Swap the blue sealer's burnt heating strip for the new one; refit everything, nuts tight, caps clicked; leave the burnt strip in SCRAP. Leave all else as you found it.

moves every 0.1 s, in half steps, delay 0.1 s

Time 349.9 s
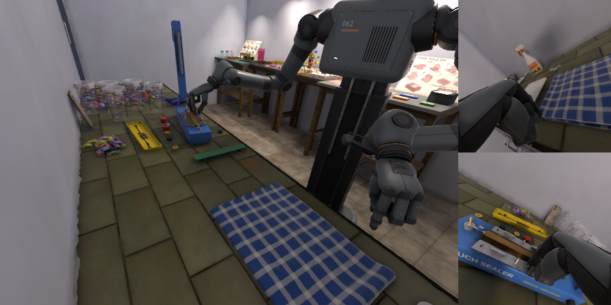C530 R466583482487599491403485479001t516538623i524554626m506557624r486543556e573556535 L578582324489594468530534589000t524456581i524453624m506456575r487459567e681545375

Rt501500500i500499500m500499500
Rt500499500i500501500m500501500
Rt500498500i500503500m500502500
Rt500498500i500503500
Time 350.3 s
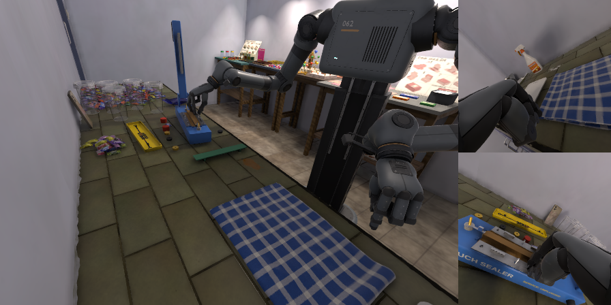C530 R466583482487599490403485479004t516537623i524556626m506559624r486543556e573556535 L578582324489594468530534589000t524456581i524453624m506456575r487459567e681545375

Rt500497500i500503500m500503500
Rt501494500i501507499m500505500r500498504
Rt501493500i501505499r500497506
Rt501493500i500503499m500501500r500498507
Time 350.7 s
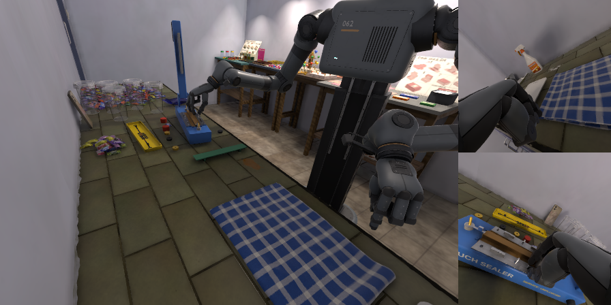C530 R466583482487599490403485479010t516535623i525560625m506563624r487542558e573556535 L578582324489594468530534589000t524456581i524453624m506456575r487459567e681545375

Rt501495501r500499506
Rt500498501r500500505
Rt500501501
Rt500503500
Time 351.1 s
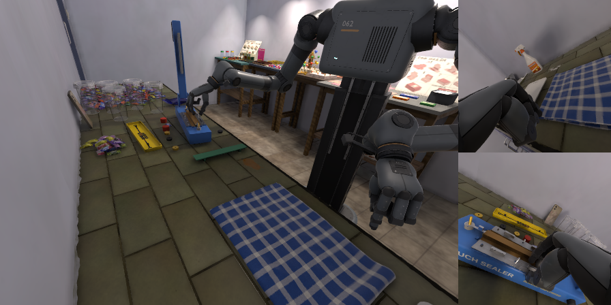C530 R466583482487599490403485479017t517529624i525562625m506563624r487540566e573556535 L578582324489594468530534589000t524456581i524453624m506456575r487459567e681545375

hold
hold
R500486500m500499501
R500474500
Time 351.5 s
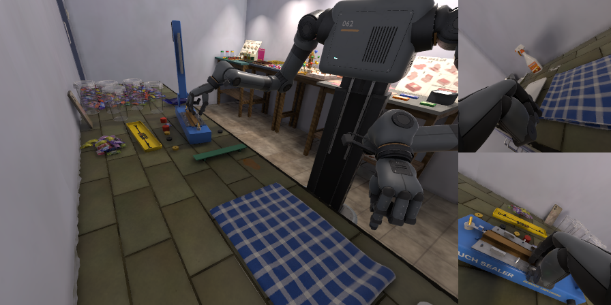C530 R466582482487599490403485479015t517531624i525562625m506563624r487540566e573556535 L578582324489594468530534589000t524456581i524453624m506456575r487459567e681545375

R500470500m500499500
R500474500
R500484500
hold
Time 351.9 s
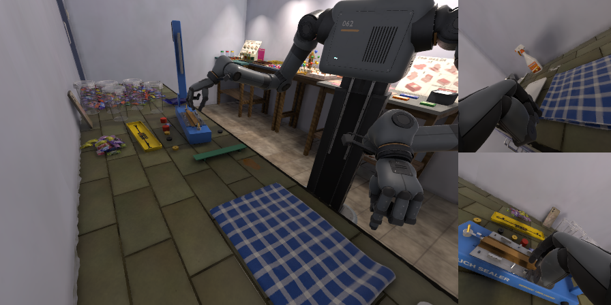C530 R466577482487599490403485479014t517532624i525562625m506562624r487540566e571555535 L578582324489594468530534589000t524456581i524453624m506456575r487459567e681545375

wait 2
Rt500499500i500502501
Rt499490502i501513503m500494496
Rt499474502i502528502m500482477
Rt500463499i504536498m500482461
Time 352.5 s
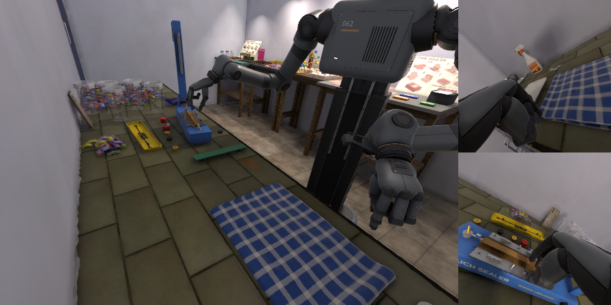C530 R466577482487599490403485479021t516526625i526570627m506558622r487540566e571555536 L578582324489594468530534589000t524456581i524453624m506456575r487459567e681545375

Rt501466496i503530496m500490462
Rt501478496m500500475
Rm500501488
hold
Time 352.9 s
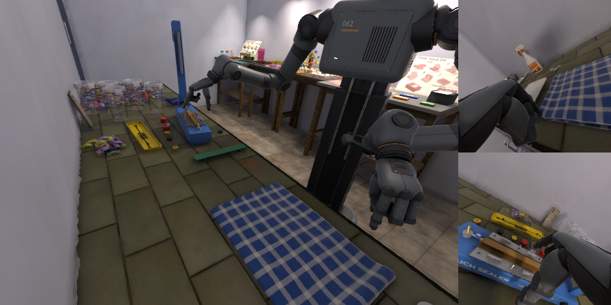C530 R466577482487599490403485479069t517489622i529605624m506544578r487540566e571555536 L578582324489594468530534589000t524456581i524453624m506456575r487459567e681545375

Rm500500498
R505500496503494501500t500505501i500495501
R515502490506486504500t500511502i499489502
R525502486507480506500t500512501i499488501
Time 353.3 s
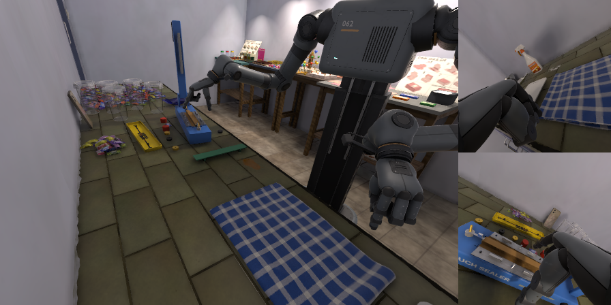C530 R466577482487599491404485476067t517490623i529602625m506544575r487540566e571555536 L578582324489594468530534589000t524456581i524453624m506456575r487459567e681545375

R530504484509478507500t500513500i499488500
R529502482509476507500t500512500i499490500
R529504482509476507500t500512500i499489500
R529504482509476507500t500512500i499489500
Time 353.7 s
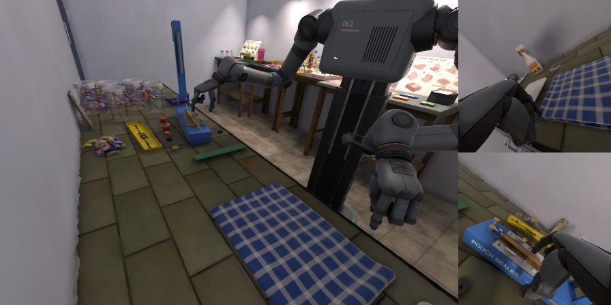C530 R472577478482598495411482459043t517506623i527587625m506544575r487540566e574553540 L578582324489594468530534589000t524456581i524453624m506456575r487459567e681545375

R531506481509476507500t500511500i499489500
R531504481509476507500t500509500i499489500
R530504484509476507500t499508500i499494500
R529502482509476507500t500498500i500497499
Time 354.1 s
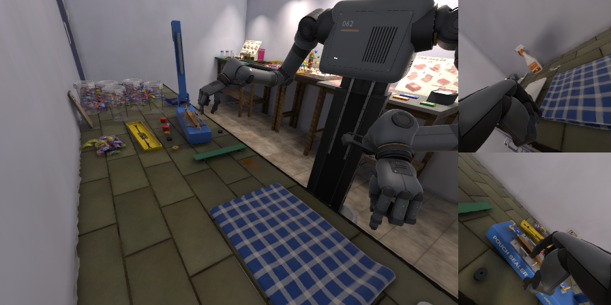C530 R479579474477597499422481441022t517520624i526572625m506544575r487540566e577549546 L578582324489594468530534589000t524456581i524453624m506456575r487459567e681545375

R529504482509476505500t500507499i499488498m500500498r500500499
R529504482509476507500t500502500i500499500m500501500r500500501
R529506482509476507500t500507499i499494499m500500499r500500499
R529508482509476507500t500500501i501505501m500500501r500500501
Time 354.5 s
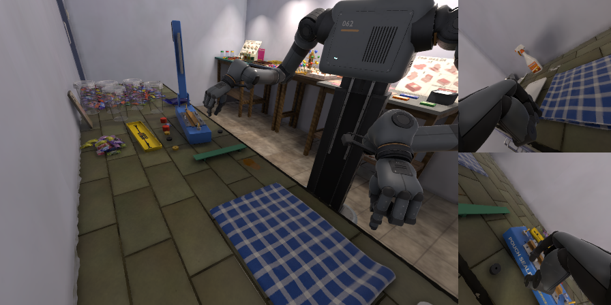C530 R486579470472596502435482426016t517523623i525567624m506544574r487540567e577546550 L578582324489594468530534589000t524456581i524453624m506456575r487459567e681545375

R530512484509476505500t500499500
R526516485509478505500
R523522487508482503500t500499500
R517526489506486504500
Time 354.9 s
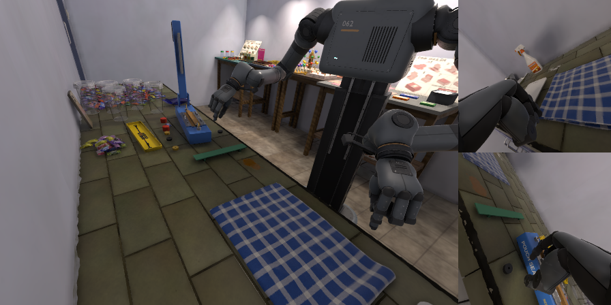C530 R491583467467595503448485416018t517523623i526570625m506544575r487540567e577543553 L578582324489594468530534589000t524456581i524453624m506456575r487459567e681545375

R514530492503488503500
R509530494501492502500
R506528498501496502500
R502520499
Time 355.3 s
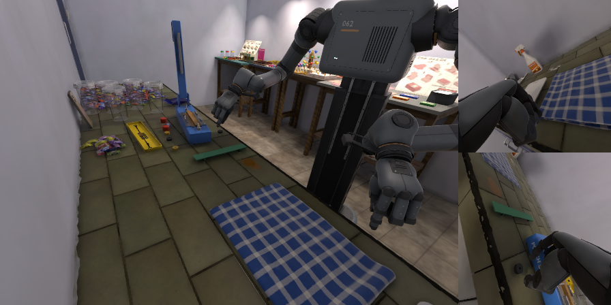C530 R493589465465594503454486412018t517522624i526570625m506544575r487540567e578544553 L578582324489594468530534589000t524456581i524453624m506456575r487459567e681545375

R502510499
hold
R500500500
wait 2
R499512498
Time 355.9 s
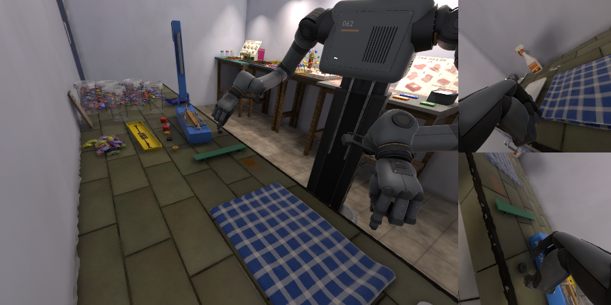C530 R493591465465594503454486412018t517522624i526570625m506544575r487540567e578544552 L578582324489594468530534589000t524456581i524453624m506456575r487459567e681545375

R499526496502500499500
R498530494502498499500
R500526496t500503500i500496500
R501518497t500509500i499491500
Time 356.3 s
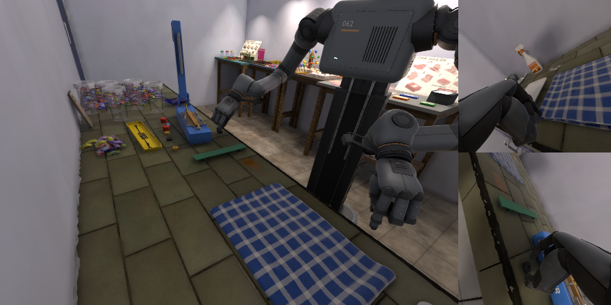C530 R493595465465594503455487412018t517523624i526570625m506544575r487540567e578546551 L578582324489594468530534589000t524456581i524453624m506456575r487459567e681545375

Rt501505500i500495500
R498512501t502510498i499492497m500500499r500500498
Rt504520495i499483494m500500497r500500497
Rt505529490i498476489r500500497
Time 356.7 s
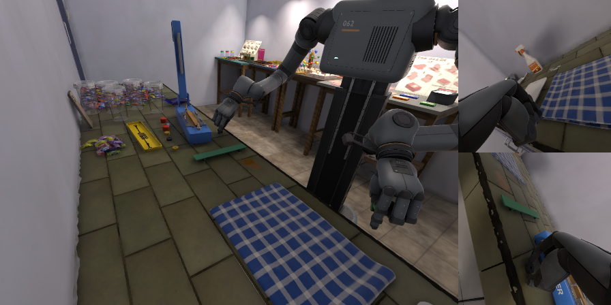C530 R493596465465594504455487412009t514528623i525561624m506544574r487540566e578546550 L578582324489594468530534589000t524456581i524453624m506456575r487459567e681545375

Rt505528490i498476489m500500497r500500497
Rm500500497r500500497
R498504501t508525491m500500497r500500497
R498496501m500500497r500500497
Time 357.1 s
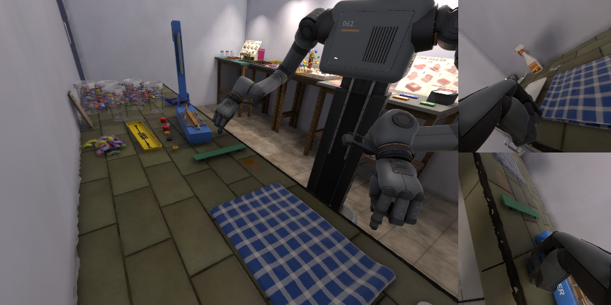C530 R493596464465594503455487412004t511531622i525560624m506544571r487540563e578546550 L578582324489594468530534589000t524456581i524453624m506456575r487459567e681545375

R499486503t510525491m500500497r500500497
R498478501t509522493i498479491m500500497
R502476499t508515496i499486495m500500497r500501497
R502486499t502504499i500498500m500500497
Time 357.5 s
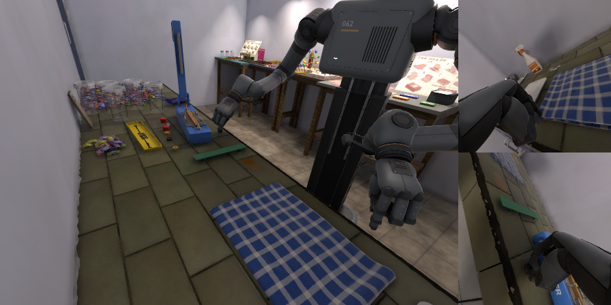C530 R493593464466594503455487412000t516541620i524549620m506544566r487540559e577545551 L578582324489594468530534589000t524456581i524453624m506456575r487459567e681545375

Rt502507498i499496499
Rt501493503i501509504m500500510r500499509
Rt501498502i500504502m500500510
Rt501494503i501507503m500500509
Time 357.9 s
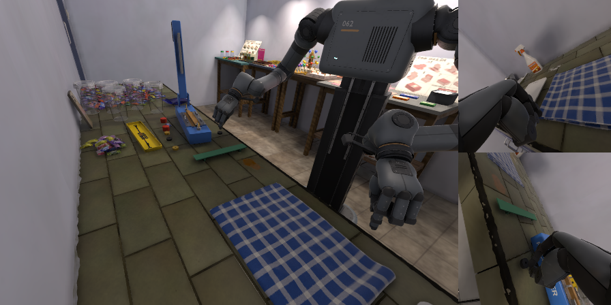C530 R493592464466594503455487412000t516539622i524554623m506543570r487540562e577545552 L578582324489594468530534589000t524456581i524453624m506456575r487459567e681545375

Rt501504499i500497499m500500502r500500502
Rt500497501i500503501m500500501r500500501
Rt500495501i500504501
R500498494t500488501i501511501
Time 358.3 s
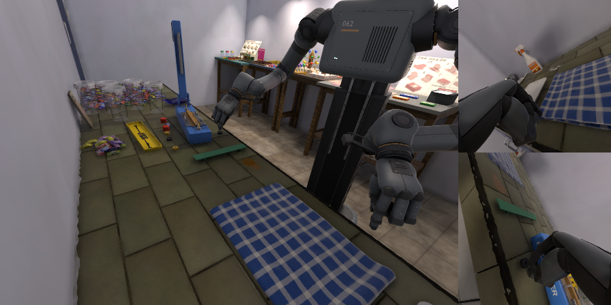C530 R493592464466594503455487412000t517536623i524558624m506544575r487540566e577545552 L578582324489594468530534589000t524456581i524453624m506456575r487459567e681545375

R500494489t500487500i501513500
R501492487i501510500
R500492485
hold
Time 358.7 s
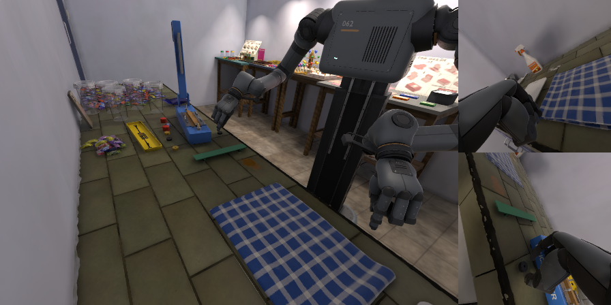C530 R493591462465594503455486412017t517523623i526570625m506544575r487540567e576546550 L578582324489594468530534589000t524456581i524453624m506456575r487459567e681545375

hold
R500500500
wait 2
R500508500
R500516500
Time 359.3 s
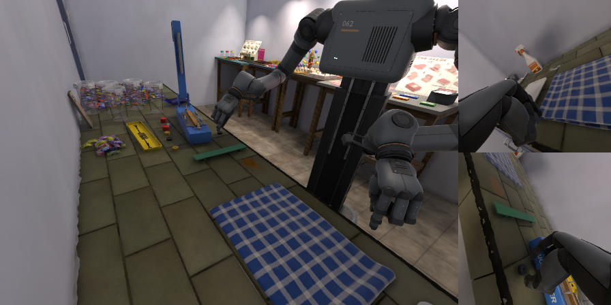C530 R493591461466594503455487412018t517523623i526570625m506544575r487540567e576546550 L578582324489594468530534589000t524456581i524453624m506456575r487459567e681545375

R500522500
R500524500
R500522500498500501500
R500518500
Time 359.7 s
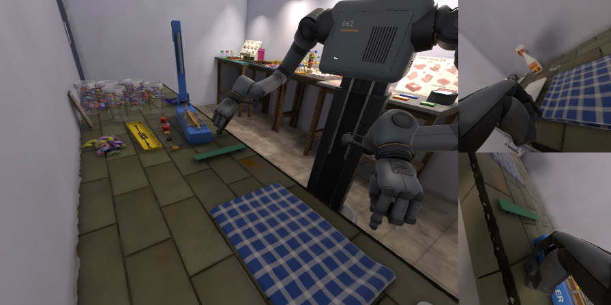C530 R493596461465594503455486412018t517522623i526570625m506544575r487540567e577547549 L578582324489594468530534589000t524456581i524453624m506456575r487459567e681545375

R500514500
R498514501t501500501
hold
Rt502500501
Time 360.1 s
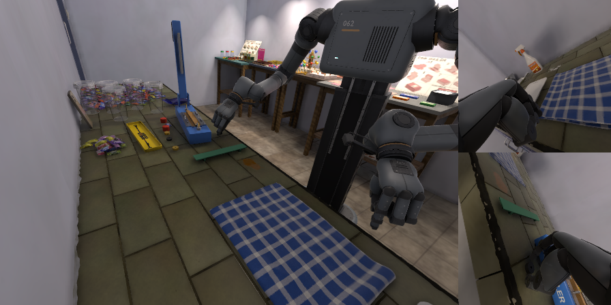C530 R493596461465594503455486412018t515523623i526570625m506544575r487540567e577547548 L579582324489594468530534589000t524456581i524453624m506456575r487459567e681545375

Rt503500501
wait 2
R501510502t503499500
R503506503t503503500i500498500
R503504503t501509500i499493500
R505504502t501511500i499489500
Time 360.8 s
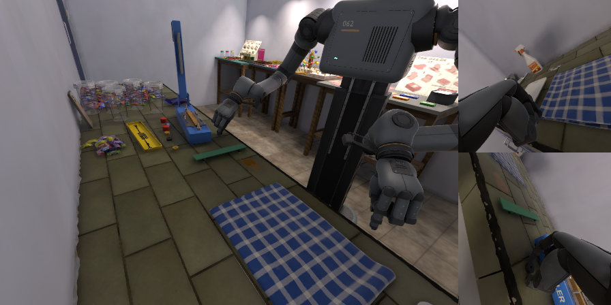C530 R493596461465594503455486412017t515524623i526570625m506544575r487540567e577547549 L578582324489594468530534589000t524456581i524453624m506456575r487459567e681545375

Rt502503500i500497500
Rt502511497i499490497m500500498r500500498
Rt504521493i499481492m500500497r500500497
Rt504527489i498475488
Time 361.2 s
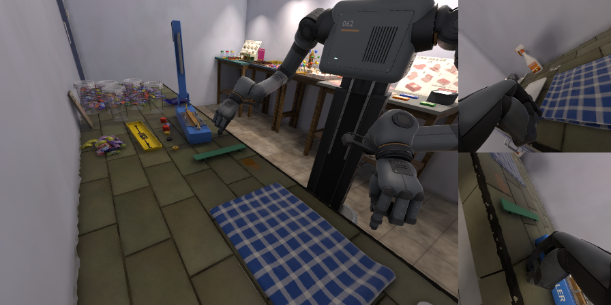C530 R494596461465594503455486412008t515530624i525564625m506544574r487540566e578547549 L578582324489594468530534589000t524456581i524453624m506456575r487459567e681545375

Rt504522492i498479491m500500497r500500497
R501500502t505522491i498478490m500500497r500500497
R498494501t506519493i498478490m500500497r500500497
R498484501t506519493i498476489m500500497r500500497
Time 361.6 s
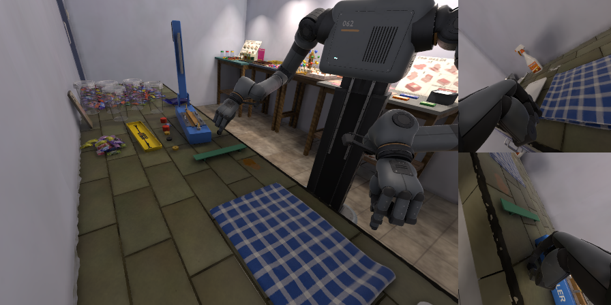C530 R494596461465594503455486412000t514538621i525561624m506544570r487540562e578547549 L578582324489594468530534589000t524456581i524453624m506456575r487459567e681545375

R500476500t505512496i498481492m500500497r500500497
R502478499t505505499i499488496m500500497
R500486500t504504499i499489496m500500497r500501498
Rm500500497
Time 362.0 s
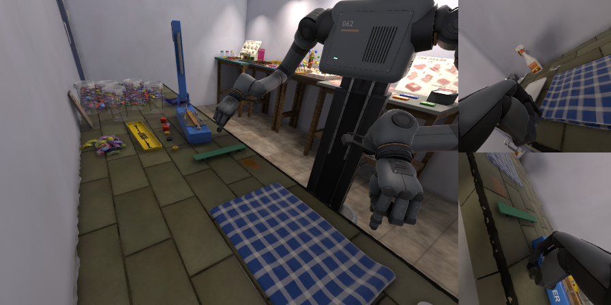C530 R494591461465594503455486412000t515536622i525561624m506544566r487540559e577546550 L578582324489594468530534589000t524456581i524453624m506456575r487459567e681545375

Rt502508498i499488496m500501498r500501499
R500500500
Ri499489496m500501499r500501499
hold
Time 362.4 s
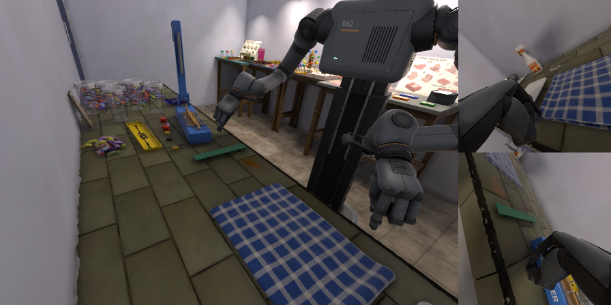C530 R494591461465594503455486412001t515535622i525560624m506545564r487541557e577546550 L578582324489594468530534589000t524456581i524453624m506456575r487459567e681545375

hold
R498486501
R496470501
R482456503
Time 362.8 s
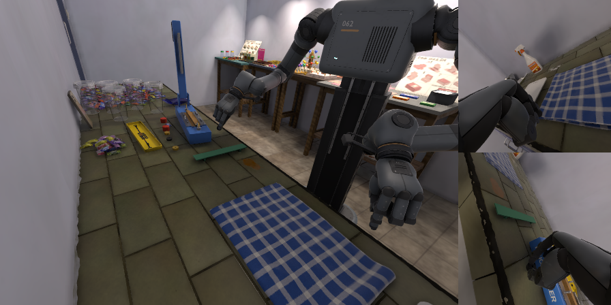C530 R494588462465594503455486412001t515535622i525560624m506545563r487542557e576545551 L578582324489594468530534589000t524456581i524453624m506456575r487459567e681545375

R462448507
R432452512
R409460515
R397464517
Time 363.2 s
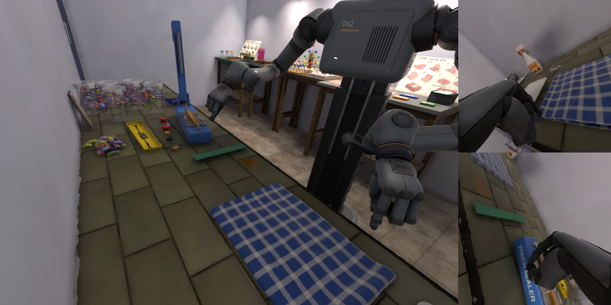C530 R483579463465594503455486412001t515535622i525560624m506545563r487542557e568542552 L578582324489594468530534589000t524456581i524453624m506456575r487459567e681545375

R395466518t503511497i499488495r500501500
R403468517t504514496i499485494
R418476516501500502500t504516495i499482493
R438498512t504519494i498480491
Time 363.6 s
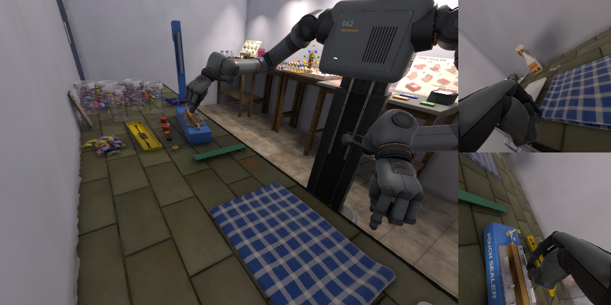C530 R462572467466594503455486412000t515536622i525560624m506545563r486543557e553535550 L578582324489594468530534589000t524456581i524453624m506456575r487459567e681545375

R458522508t504520492i498476488
R480532504t505521492i498474487
R494530500t505514495i499481491r500500499
R500518500t505506498i499488495m500500499
